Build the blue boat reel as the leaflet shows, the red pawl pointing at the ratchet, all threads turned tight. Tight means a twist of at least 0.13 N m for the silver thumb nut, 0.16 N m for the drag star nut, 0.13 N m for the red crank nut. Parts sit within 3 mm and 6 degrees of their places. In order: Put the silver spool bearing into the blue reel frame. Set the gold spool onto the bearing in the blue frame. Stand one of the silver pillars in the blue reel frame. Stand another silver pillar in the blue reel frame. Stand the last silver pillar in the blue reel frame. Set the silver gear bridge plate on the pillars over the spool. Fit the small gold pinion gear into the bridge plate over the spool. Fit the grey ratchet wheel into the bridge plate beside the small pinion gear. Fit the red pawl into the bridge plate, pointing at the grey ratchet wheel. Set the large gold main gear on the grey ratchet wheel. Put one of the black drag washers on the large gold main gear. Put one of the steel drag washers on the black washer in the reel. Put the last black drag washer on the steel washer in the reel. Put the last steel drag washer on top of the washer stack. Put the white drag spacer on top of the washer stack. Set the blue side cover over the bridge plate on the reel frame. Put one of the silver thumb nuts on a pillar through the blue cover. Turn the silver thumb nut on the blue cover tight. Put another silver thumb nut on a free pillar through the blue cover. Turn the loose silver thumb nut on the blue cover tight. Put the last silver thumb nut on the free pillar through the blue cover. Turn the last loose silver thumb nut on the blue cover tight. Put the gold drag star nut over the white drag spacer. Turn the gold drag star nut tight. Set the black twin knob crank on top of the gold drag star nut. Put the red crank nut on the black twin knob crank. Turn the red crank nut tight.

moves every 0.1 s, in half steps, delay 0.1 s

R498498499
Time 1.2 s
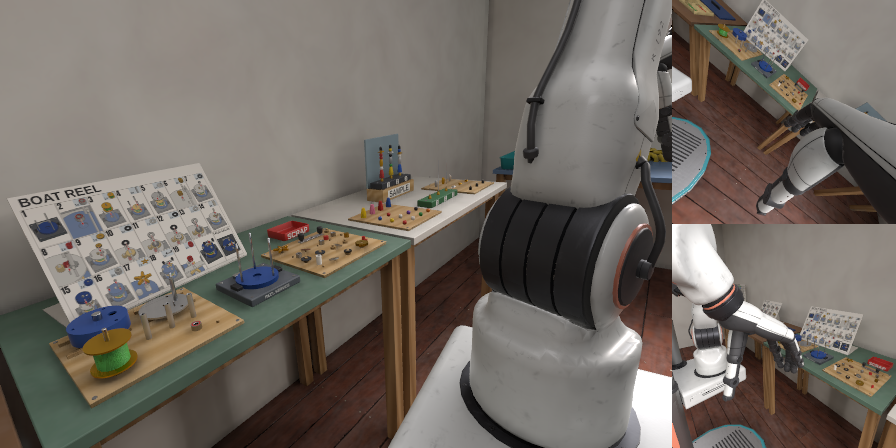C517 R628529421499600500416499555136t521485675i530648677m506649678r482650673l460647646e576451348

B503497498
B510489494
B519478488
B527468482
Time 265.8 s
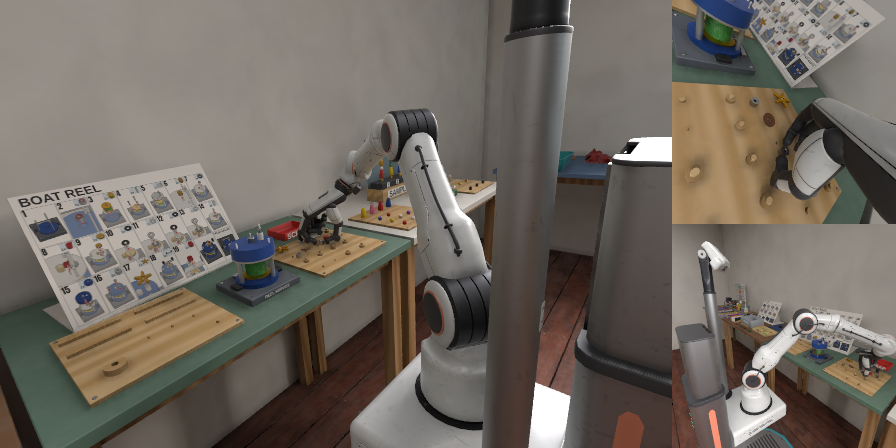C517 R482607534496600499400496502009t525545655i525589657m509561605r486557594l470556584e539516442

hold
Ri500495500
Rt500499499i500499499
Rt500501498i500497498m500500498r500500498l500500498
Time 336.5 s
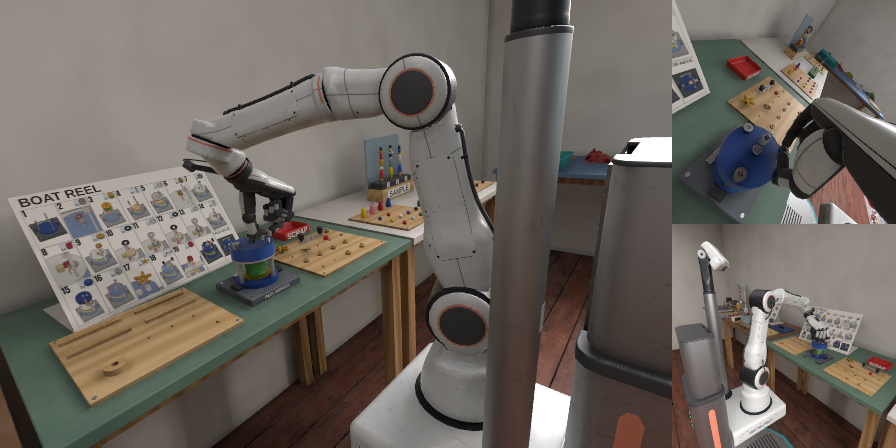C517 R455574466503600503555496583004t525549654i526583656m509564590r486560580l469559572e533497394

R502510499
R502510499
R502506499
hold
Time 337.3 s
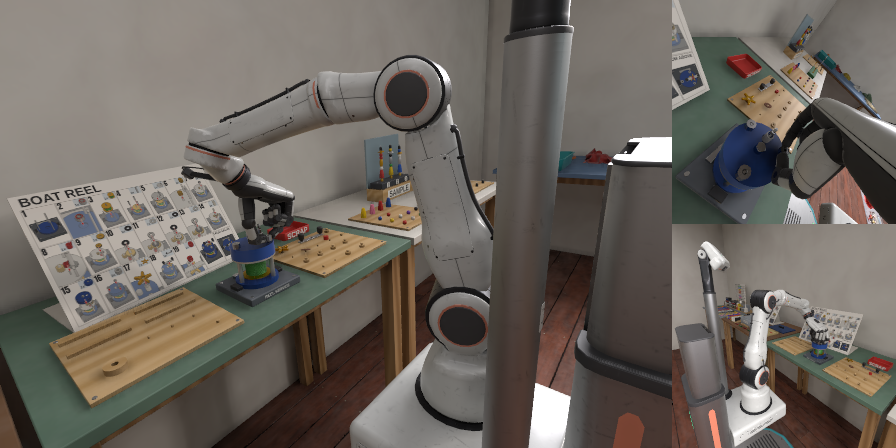C517 R455577466504600503555495583004t525548654i525583656m509564589r486561579l469559572e532497394

Rt500499500i500501500m500500501r500499500
Rt500498499i500502499
Rt500498500i500502500
Rt500497500i499503500
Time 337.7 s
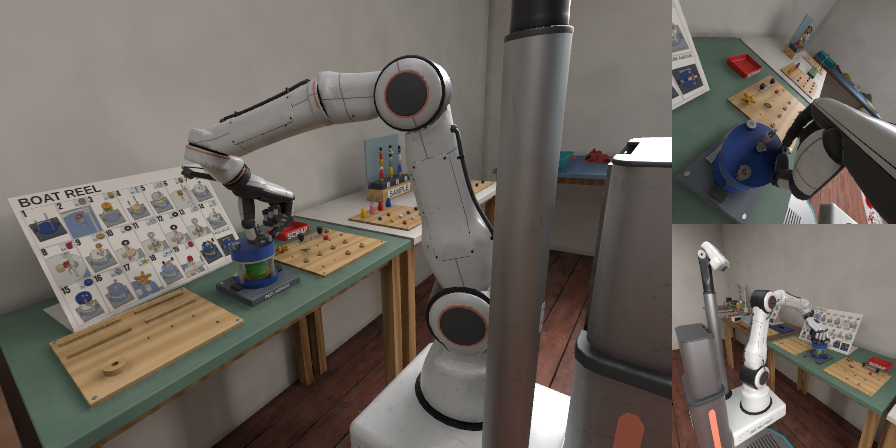C517 R455577466504600503555495583007t524546654i525586656m509564590r486560580l469559572e532497394

Ri499503500m500499504r500499502l500499502
Ri500503500m500499508r500499505l501496504
Ri500502500m500498510r500499505l501497507
R499500498m499500508r500499509l501499504
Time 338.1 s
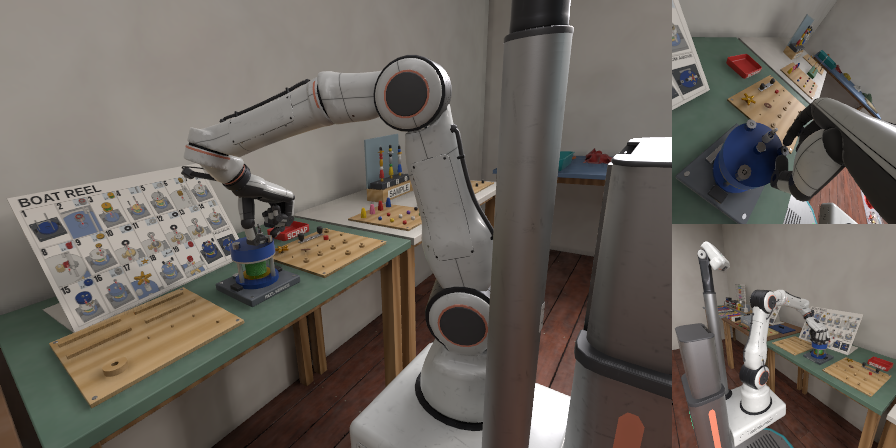C517 R455577466504600503555495583011t524544654i525589656m509562598r486558584l469556577e532497394

R484502488495500504500m499500507r500499507l501500503
R471502481492500509500m500500503r500499507l501500502
R490500486m500500503r500500503l500500502
R512500490i500494499r500500502l500500502
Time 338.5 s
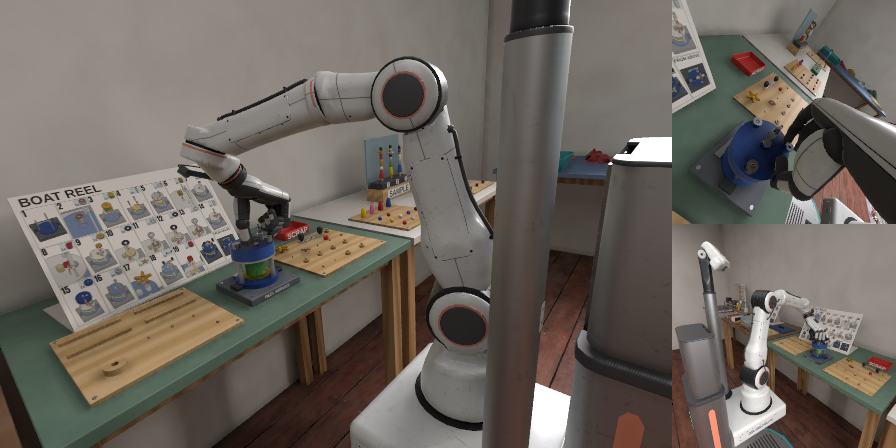C517 R452577464500600500555500583014t524544654i524595658m509562604r486557593l470556580e532497394

R520500482i501492498l500500502
R520500475i501492498l501500502
R528500487i501491497l501500503
R536500510i501490497
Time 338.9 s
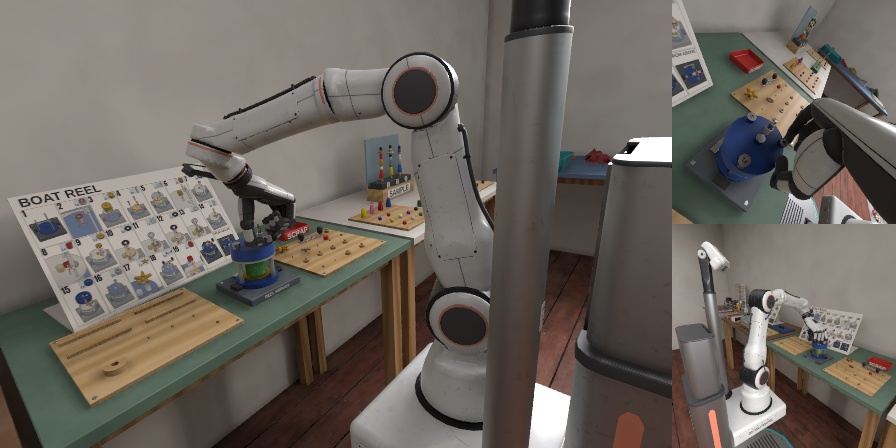C517 R456577462500600500555500583011t524544654i525591657m509562605r486557593l470556583e536496392

R531498533
R515498542i500501500
R492500528i499503501
R476500511t501501500i499503501
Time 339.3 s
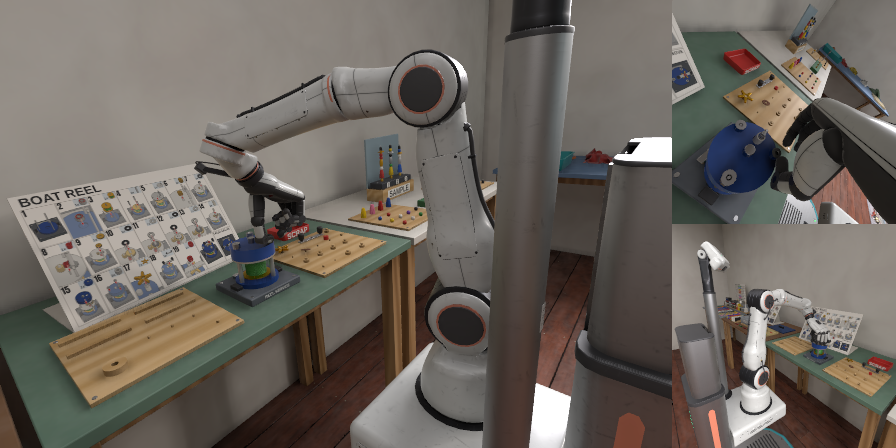C517 R459577468500600499555501583012t521541654i525588656m509562605r486557593l470556584e537496393

R474500516
R479500527t506504500i500501500
R475500514t506507499
R470500490t504509498
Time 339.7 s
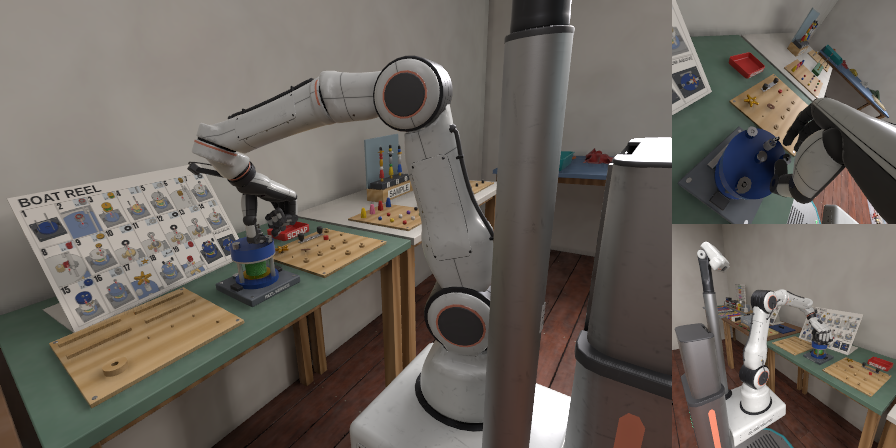C517 R453577471500600499555500583013t525541656i525589656m509562605r486557593l470556584e531497396

R476498463
R492498454t499500500
R514498469t498498500
R527500486
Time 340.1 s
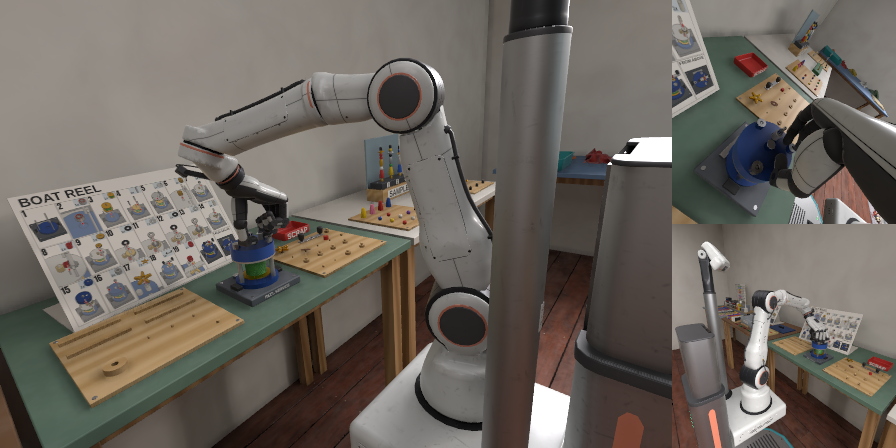C517 R450577465500600501555499584011t526545654i526592657m509562605r486557593l470556584e531497395

R532500480
R524498474i499495498
R528500487i500493498
R535500510i501492498
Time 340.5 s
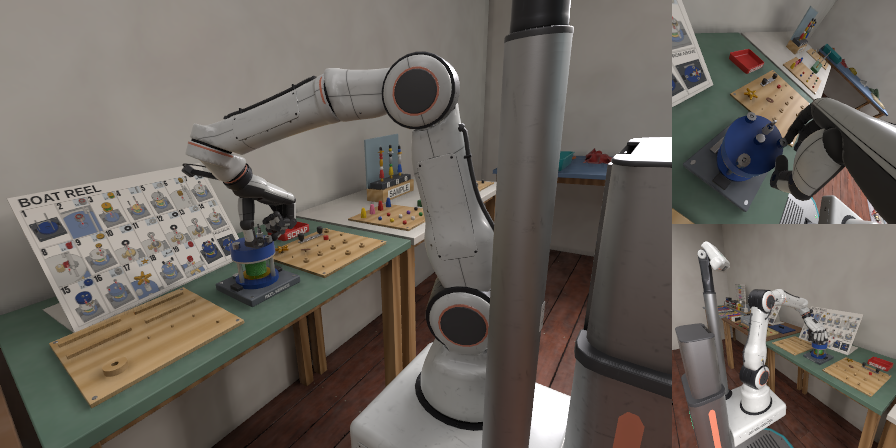C517 R456577462500600500555500583012t525544654i524591657m509562605r486557593l470556584e536496392

R529498533
R515498543i499500500
R492500530i500502500
R476500511t501501500
